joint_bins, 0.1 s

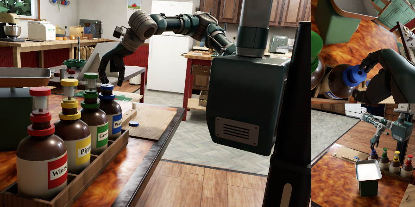R joints 120 33 -99 115 79 -82 84, 502 -12 1013, 0 0 -100, 100 -1 0, 46, tips 15 16 124, 24 77 125, 6 78 125, -10 40 65, -21 38 58. Torso joints 576. Base. Camera -111 764 1202, 47 -84 -25, -86 -50 7

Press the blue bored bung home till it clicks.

127 128 128 130 127 128 130 124 128 128 128 128 128 128 128 128 128 128 128 128 128 128 128 128 128 128 128
